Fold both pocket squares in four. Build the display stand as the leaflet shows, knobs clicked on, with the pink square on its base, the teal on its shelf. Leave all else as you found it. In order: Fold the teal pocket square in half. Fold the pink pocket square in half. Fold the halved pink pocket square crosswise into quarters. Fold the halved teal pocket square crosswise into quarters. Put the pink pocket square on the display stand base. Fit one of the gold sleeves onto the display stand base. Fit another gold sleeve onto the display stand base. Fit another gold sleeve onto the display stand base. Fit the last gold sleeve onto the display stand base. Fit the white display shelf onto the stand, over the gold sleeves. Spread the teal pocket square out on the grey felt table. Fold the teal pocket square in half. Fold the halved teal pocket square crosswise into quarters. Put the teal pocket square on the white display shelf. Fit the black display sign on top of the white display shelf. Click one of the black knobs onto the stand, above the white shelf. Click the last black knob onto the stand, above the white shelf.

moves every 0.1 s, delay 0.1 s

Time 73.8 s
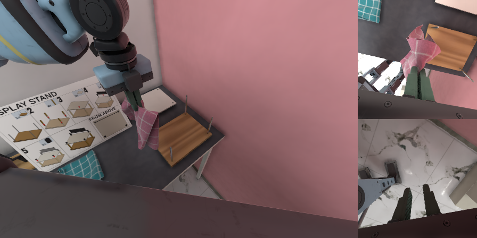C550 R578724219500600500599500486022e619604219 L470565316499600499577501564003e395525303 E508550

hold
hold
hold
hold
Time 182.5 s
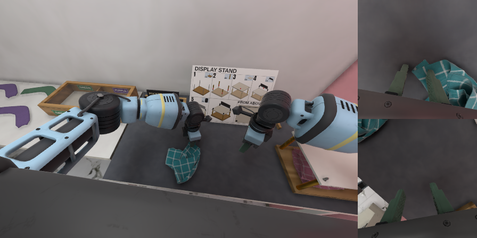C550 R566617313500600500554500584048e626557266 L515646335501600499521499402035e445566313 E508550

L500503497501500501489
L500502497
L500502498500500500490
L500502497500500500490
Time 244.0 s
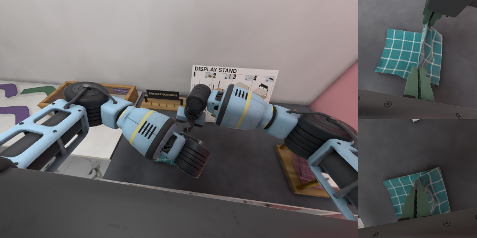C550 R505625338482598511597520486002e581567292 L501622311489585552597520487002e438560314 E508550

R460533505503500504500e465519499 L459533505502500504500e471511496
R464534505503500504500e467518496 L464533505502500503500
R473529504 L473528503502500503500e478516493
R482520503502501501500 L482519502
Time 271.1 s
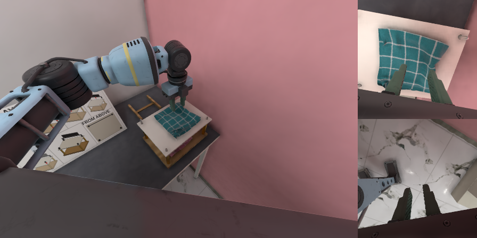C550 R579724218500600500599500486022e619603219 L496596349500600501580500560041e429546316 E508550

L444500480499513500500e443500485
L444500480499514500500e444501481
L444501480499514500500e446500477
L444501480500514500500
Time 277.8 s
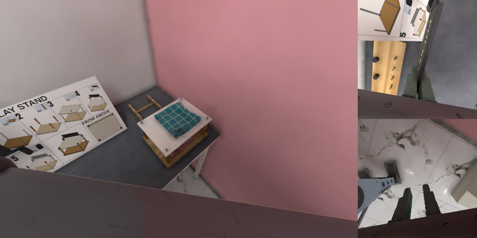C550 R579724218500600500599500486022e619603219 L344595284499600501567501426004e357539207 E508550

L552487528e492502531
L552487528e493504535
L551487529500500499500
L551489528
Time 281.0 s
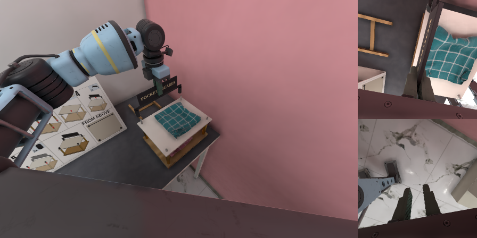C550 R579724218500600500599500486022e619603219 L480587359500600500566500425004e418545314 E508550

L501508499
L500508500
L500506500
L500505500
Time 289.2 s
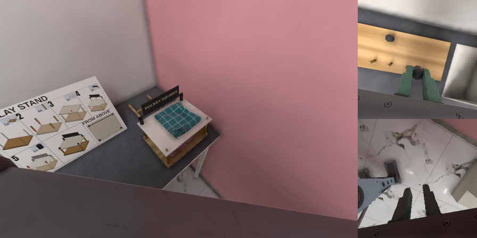C550 R579724218500600500599500486022e619604219 L311617287488598513577501564018e354540218 E508550

L559488509499508499500e504493486
L560491513499508498500e502495494
L560493515500508498500e500497501
L559493515500508499500e499498504
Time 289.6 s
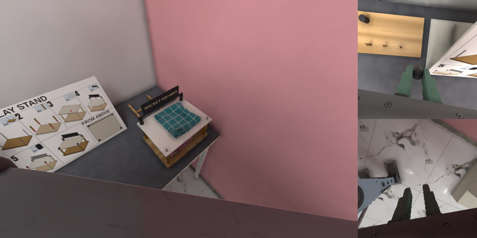C550 R579724218500600500599500486022e619603218 L336611291490598514584501554018e356537209 E508550

L559493515500508499500e498500509
L559492515499509499500e496502514
L557492515499509499500e495503518
L557492515500508499500e495503523
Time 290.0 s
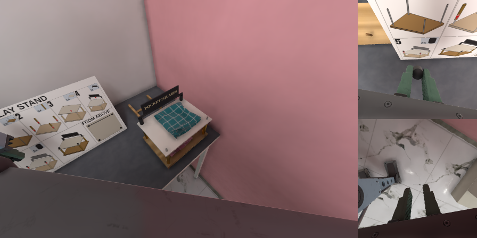C550 R579724219500600500599500486022e619604219 L361607298492598515590501543018e355537213 E508550

L558493514500508499500e495505528
L557491515500508499500e495507533
L558491516500508500500
L557492515499508500500
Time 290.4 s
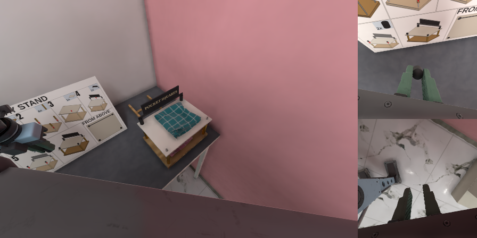C550 R579724218500600500599500486022e619603219 L387603305494598516595500532018e353539226 E508550

L556491514499508499500
L557491515500508499500
L557492515500508500500
L557492515500508500500
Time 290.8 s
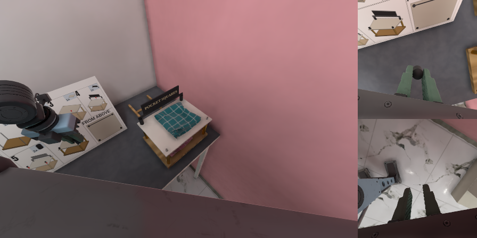C550 R579724218500600500599500486022e619603219 L412599311496599517598500520018e354543248 E508550

L557492515500508500500e523507561
L557492515500508499500e530504559
L557494516500509499500e536504557
L557496516500509500500e540504554
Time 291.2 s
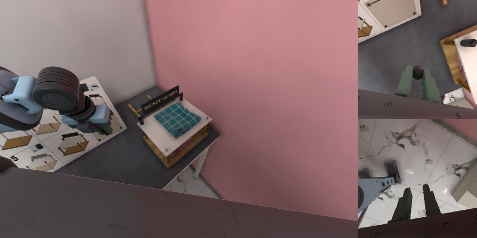C550 R579724218500600500599500486022e619604219 L438595318499599517600500508018e365547276 E508550

L558498516500509500500e545504550
L558498516500508499500e547502543
L557501516500509499500
L557503517501509500500
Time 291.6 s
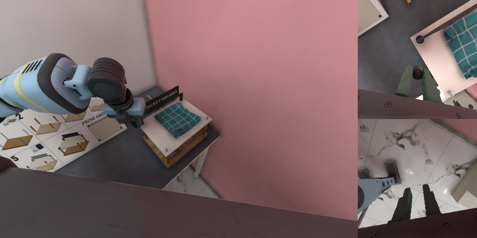C550 R579724218500600500599500486022e619603219 L463595325501599516600500494018e384548298 E508550

L557502517501509500500
L557502517500509499500
L557503517500509499500e552499519
L557503517501509499500e552498515
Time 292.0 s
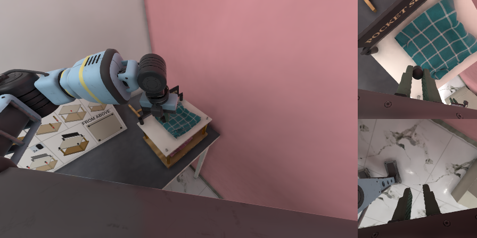C550 R579724218500600500599500486022e619603219 L489596332503599516598500481018e408550311 E508550

L557502518501509499500e554499511
L558502518501509499500e555499507
L557503517501509499500e556499502
L555503517501508499500e555499498
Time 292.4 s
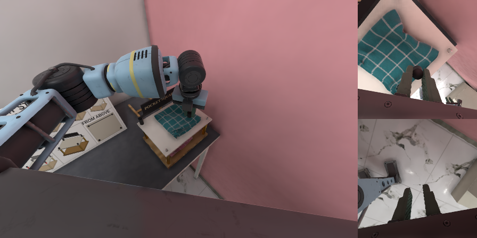C550 R579724218500600500599500486022e619603218 L514597339505599516595500468018e432549316 E508550

L545502514501507499500
L532502510501505500500
L516500506
L504500503500501499500
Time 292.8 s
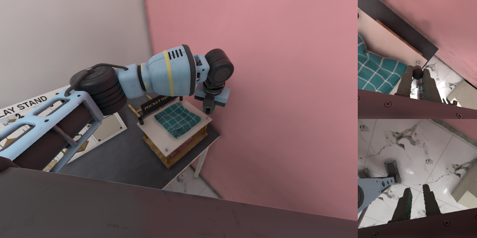C550 R579724218500600500599500486022e619604219 L532598344506599516591500459018e453548314 E508550

hold
L499500500500500500500
L500501500
L500506500
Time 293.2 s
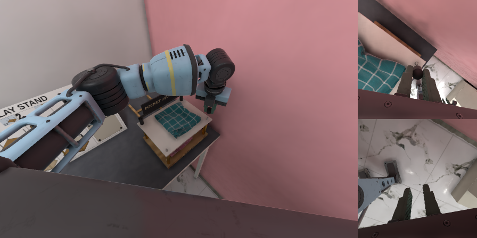C550 R579724218500600500599500486022e619603219 L532598345507598516591500459018e454549314 E508550

L499512500
L498513500
L499511500
L500509500
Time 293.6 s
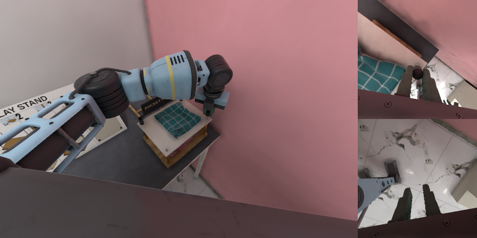C550 R579724218500600500599500486022e619603219 L532602345507598516591500459018e454551314 E508550

L500508500
L500507500
L500506500
L500504500
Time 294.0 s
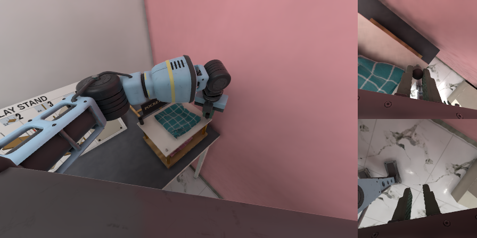C550 R579724218500600500599500486022e619604219 L532605345507598516591500459018e453553314 E508550

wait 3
L500503500
L500502500
hold
hold
L500503500
hold
hold
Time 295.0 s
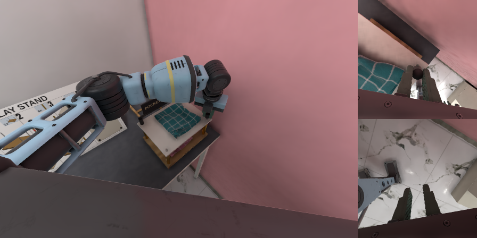C550 R579724218500600500599500486022e619604219 L532605345507598516591500459018e453553314 E508550

L500504500
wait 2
L499504500
L499504501
L500503501
hold
L501504502
L501504501
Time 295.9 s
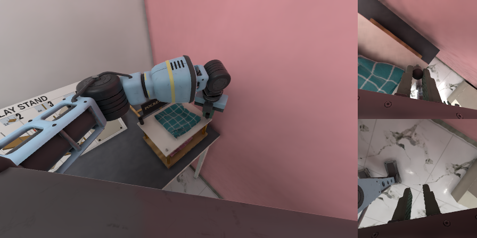C550 R579724218500600500599500486022e619604219 L532605345507598516591500459018e454553314 E508550

hold
hold
L499502499
L500503499
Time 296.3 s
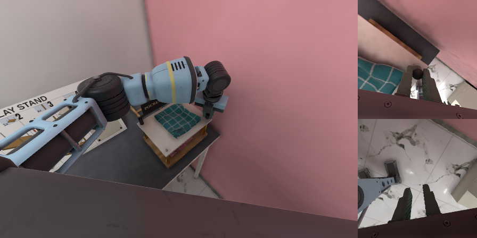C550 R579724218500600500599500486022e619603219 L532606345507598516591500459018e454553313 E508550

L500505500
L500505499
L500503499
L500502500
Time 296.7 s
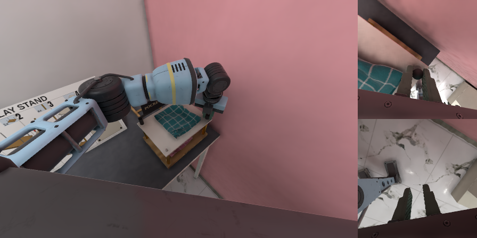C550 R579724218500600500599500486022e619603219 L532608345507598516591500459018e454554313 E508550

L500503500500500499500
L500503500
L500504500500500500500
L500504500
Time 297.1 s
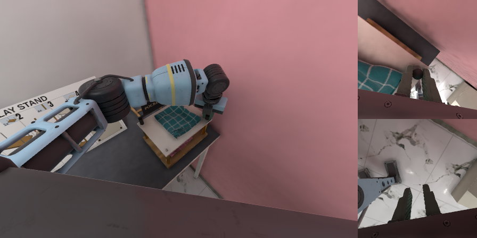C550 R579724218500600500599500486022e619603219 L532609345508598516591499459018e454555313 E508550

L500505500
L500506500
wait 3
L499505500
L499504500
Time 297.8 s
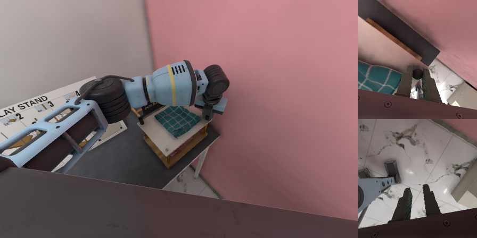C550 R579724218500600500599500486022e619604219 L533609345508598516591500459018e454555313 E508550

R500500500 L500500501500500500500
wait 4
L500501500
L500502500
L500504500
L500506500
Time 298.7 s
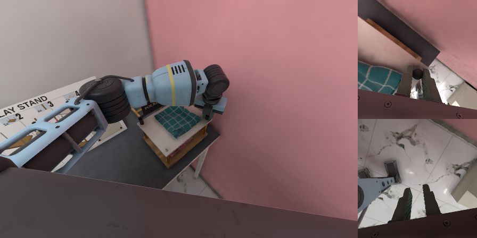C550 R579724218500600500599500486022e619604219 L532609345508598517591499459018e454555313 E508550

L500507500
L500509500
hold
L500510500
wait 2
L500512500
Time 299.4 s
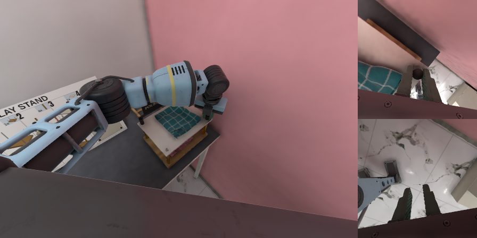C550 R579724218500600500599500486022e619604219 L533609346508598517591499459018e454556314 E508550

L500515500
hold
hold
L500509500
L500504500
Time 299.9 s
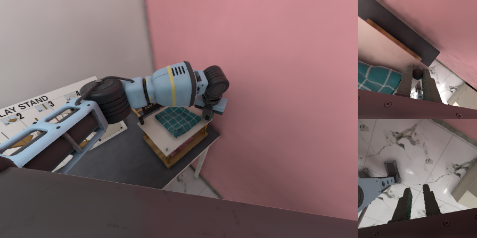C550 R579724218500600500599500486022e619604219 L533609346508598518591500459018e454556314 E508550

L500501500
L500499500
hold
hold
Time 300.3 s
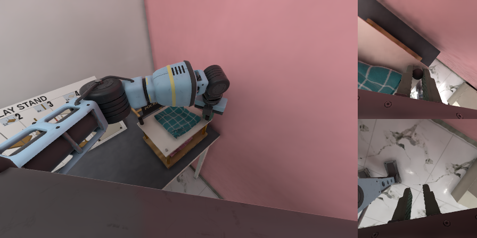C550 R579724218500600500599500486022e619603218 L532609345508598517591500459018e454556313 E508550

L500499500499500500518
hold
hold
hold
L500492500
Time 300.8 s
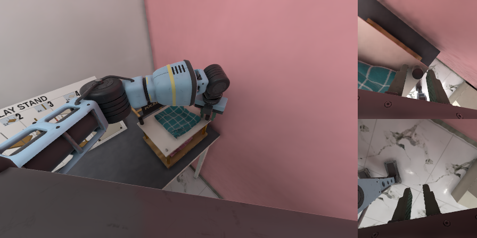C550 R579724218500600500599500486022e619603219 L532609345508598516591500459036e454555313 E508550

L500477500
L490469497501498500500
L472471491501495500500e469485507
L456479487501493500500e453489506
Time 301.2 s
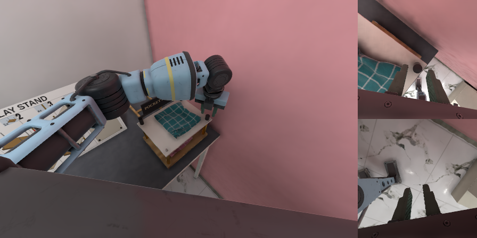C550 R579724218500600500599500486022e619604219 L531600345508598517592500460036e452551314 E508550

L445490485501492500500e445497503
L441498483501491500500e442501499
L440501482500490501500
L440499482501490501500
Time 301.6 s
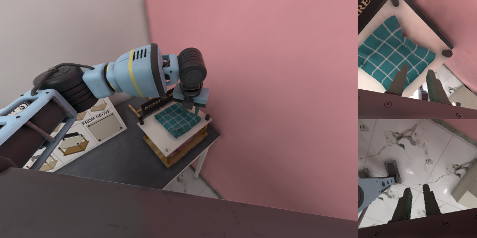C550 R579724218500600500599500486022e619604218 L509594339506598520596500471036e429549315 E508550

L441500482501491501500
L440501482501491501500
L440500483501490500500e446498476
L440500483501490500500e445496471
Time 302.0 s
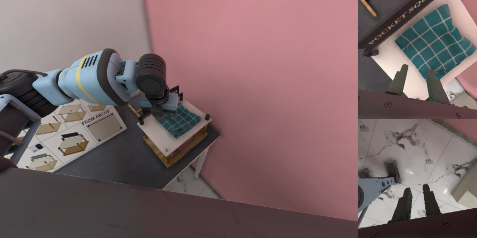C550 R579724218500600500599500486022e619603218 L483594331503597523599501485036e405550309 E508550

L440501482501490501500
L441503482500491501500
L441503484500492501500
L441505485501492500500
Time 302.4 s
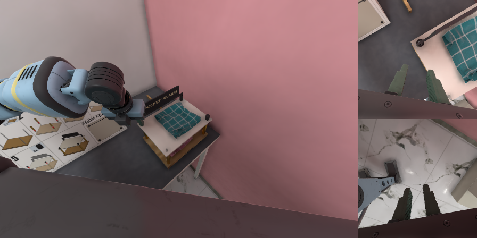C550 R579724218500600500599500486022e619604218 L457594324499597526600501500036e381549295 E508550

L441508485501493500500
L442509485501494501500
L442511486501494501500
L442512487501495500500
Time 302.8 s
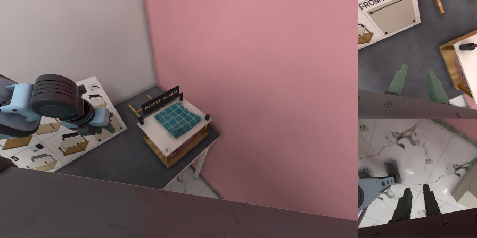C550 R579724218500600500599500486022e619604219 L430597317496596527599501510036e362547270 E508550

L442512487501495500500
L442512487501495500500
L442512487501495500500e495488442
L442512487501495501500e499490448
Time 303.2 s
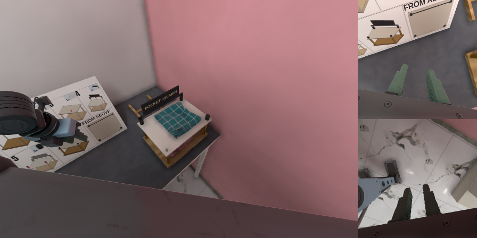C550 R579724218500600500599500486022e619604219 L405602312494596528598501518036e353541241 E508550

L443512487501495501500e502490455
L442513487501495500500e505489462
L442513487501495500500e506491468
L442512487501495501500e506494474
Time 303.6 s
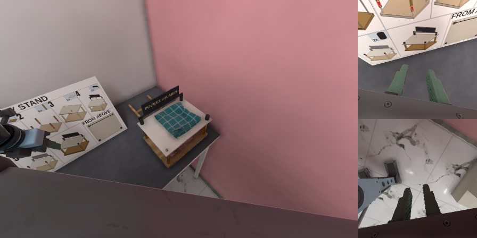C550 R579724218500600500599500486022e619604219 L379608306492595529597501525036e354537221 E508550

L442512487501494501500e505496480
L442512487501494500500e504497486
L442512488501495500500e503499489
L442513487501495500500e501502495
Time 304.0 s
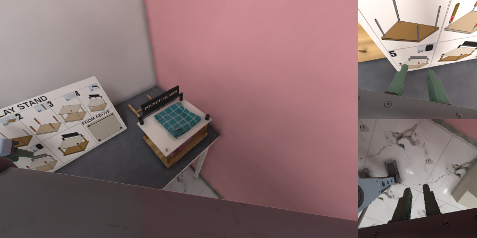C550 R579724218500600500599500486022e619603219 L353614300489595529594500533036e356534211 E508550

L442512487501495501500e500504498
L441511487501495501500e499506502
R500500500 L501500501500500500500
hold
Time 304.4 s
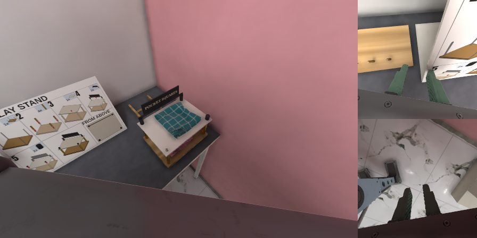C550 R579724218500600500599500486022e619603219 L335618296489595529593500537036e357535210 E508550

hold
hold
L500500500
hold
L496500495
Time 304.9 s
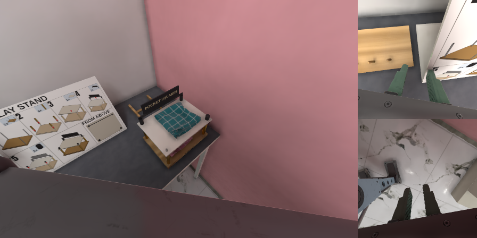C550 R579724218500600500599500486022e619603219 L335618296488595529593500538036e356535209 E508550

L489500488500499500500
L480500479501497500500
L474501473501496500500
L467503475500496501500
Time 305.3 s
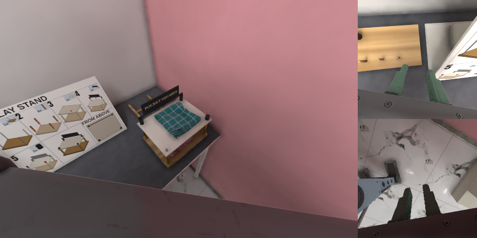C550 R579724218500600500599500486022e619603219 L328618289487595530591499541036e358534206 E508550

L463506482500496501500e500509497
L459509489501497501500
L458511497501497501500
L458513501500497501500
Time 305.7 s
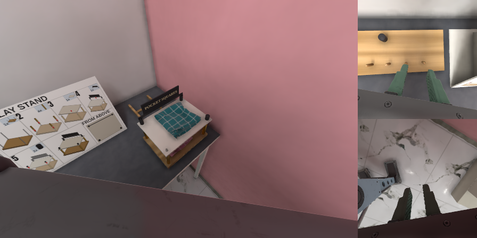C550 R579724218500600500599500486022e619604219 L311621282485594530589500545036e358537204 E508550

L459513503500497500500
L459513503500497500500
L458514503500497501500
L464511503501497501500
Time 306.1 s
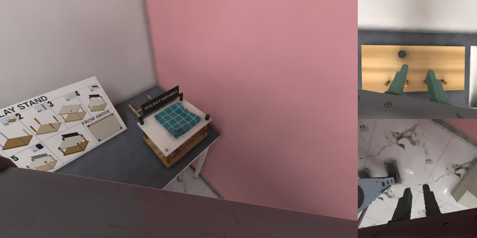C550 R579724218500600500599500486022e619604219 L293627283484594529587499549036e355544216 E508550

L473508503
L484505501500499501500
hold
hold
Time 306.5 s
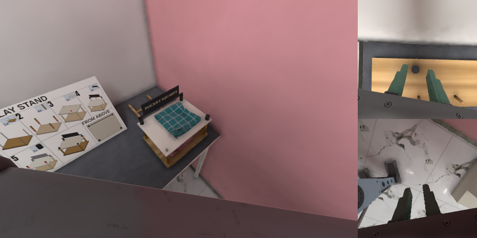C550 R579724218500600500599500486022e619604219 L283629284483594530586500551036e353550228 E508550

hold
L500500500
L500502500
L500510500
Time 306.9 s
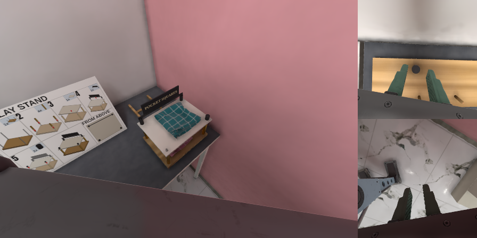C550 R579724218500600500599500486022e619604219 L283630284482594530586500551036e353549228 E508550

L500517500
L500519501
L501518501e500502514
L500515499e499494522
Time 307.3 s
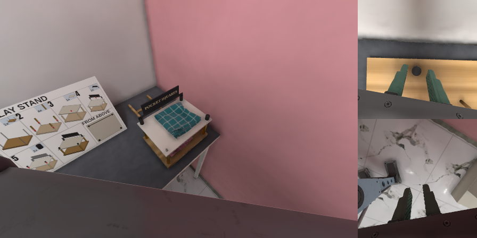C550 R579724218500600500599500486022e619604219 L283637284483594530586500551036e353552231 E508550

L499511498e500491526
L499509499499499500500
L500506500
hold
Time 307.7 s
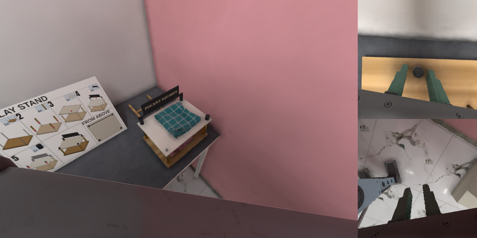C550 R579724218500600500599500486022e619604219 L284642284483594529586500551036e354550241 E508550

hold
L500500500501500500464
hold
L500500500500500500500
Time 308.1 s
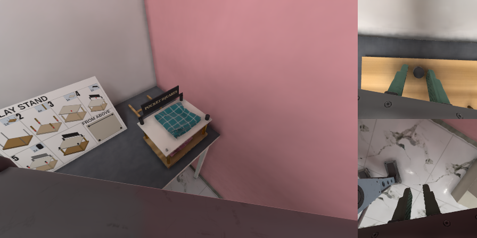C550 R579724218500600500599500486022e619604219 L283642284482594530586500551036e354550242 E508550

hold
hold
hold
hold
